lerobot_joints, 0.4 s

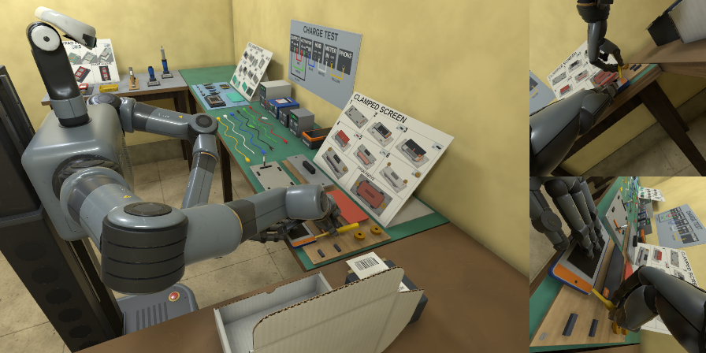R joints 88 93 -103 120 76 -19 -25, 613 -281 845, 52 -21 -83, 36 93 -1, 4, tips 17 34 123, 24 55 125, 6 53 123, -14 43 57. L joints 82 3 -99 99 23 -99 122, 447 -206 765, 37 0 -93, -93 -1 -37, 28, tips 57 -103 74, 33 -142 97, 6 -152 103, -22 -144 98. Torso joints 503. Base. Camera 228 -766 1398, 30 78 -55, 93 -36 0
{"right_j1.pos": 87.6, "right_j2.pos": 93.2, "right_j3.pos": -102.9, "right_j4.pos": 119.6, "right_j5.pos": 76.0, "right_j6.pos": -18.7, "right_j7.pos": -25.3, "right_grip.pos": 4, "right_thumb_x.pos": 16.9, "right_thumb_y.pos": 33.6, "right_thumb_z.pos": 123.0, "right_index_x.pos": 24.2, "right_index_y.pos": 55.0, "right_index_z.pos": 124.5, "right_middle_x.pos": 5.6, "right_middle_y.pos": 53.5, "right_middle_z.pos": 123.4, "right_ring_x.pos": -13.6, "right_ring_y.pos": 43.0, "right_ring_z.pos": 56.6, "left_j1.pos": 82.0, "left_j2.pos": 3.4, "left_j3.pos": -98.9, "left_j4.pos": 98.9, "left_j5.pos": 23.0, "left_j6.pos": -99.2, "left_j7.pos": 121.9, "left_grip.pos": 29, "left_thumb_x.pos": 57.4, "left_thumb_y.pos": -102.9, "left_thumb_z.pos": 73.9, "left_index_x.pos": 33.2, "left_index_y.pos": -141.9, "left_index_z.pos": 97.1, "left_middle_x.pos": 5.6, "left_middle_y.pos": -152.1, "left_middle_z.pos": 102.8, "left_ring_x.pos": -21.8, "left_ring_y.pos": -143.7, "left_ring_z.pos": 97.9, "t1.pos": 503.3, "forward.pos": 0.0, "left.pos": 0.0, "turn_left.pos": 0.0}

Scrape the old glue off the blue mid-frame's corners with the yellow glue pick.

{"right_j1.pos": 87.5, "right_j2.pos": 94.2, "right_j3.pos": -102.9, "right_j4.pos": 119.8, "right_j5.pos": 77.8, "right_j6.pos": -18.4, "right_j7.pos": -27.5, "right_grip.pos": 0, "right_thumb_x.pos": 22.9, "right_thumb_y.pos": 69.8, "right_thumb_z.pos": 104.8, "right_index_x.pos": 22.2, "right_index_y.pos": 35.5, "right_index_z.pos": 115.7, "right_middle_x.pos": 5.6, "right_middle_y.pos": 36.4, "right_middle_z.pos": 113.4, "right_ring_x.pos": -13.5, "right_ring_y.pos": 43.1, "right_ring_z.pos": 56.6, "left_j1.pos": 81.4, "left_j2.pos": 3.8, "left_j3.pos": -98.4, "left_j4.pos": 98.6, "left_j5.pos": 24.2, "left_j6.pos": -97.8, "left_j7.pos": 121.3, "left_grip.pos": 13, "left_thumb_x.pos": 57.3, "left_thumb_y.pos": -103.1, "left_thumb_z.pos": 73.9, "left_index_x.pos": 32.3, "left_index_y.pos": -140.6, "left_index_z.pos": 98.6, "left_middle_x.pos": 4.6, "left_middle_y.pos": -145.0, "left_middle_z.pos": 109.4, "left_ring_x.pos": -20.8, "left_ring_y.pos": -143.7, "left_ring_z.pos": 97.9, "t1.pos": 502.9, "forward.pos": 0.0, "left.pos": 0.0, "turn_left.pos": 0.0}
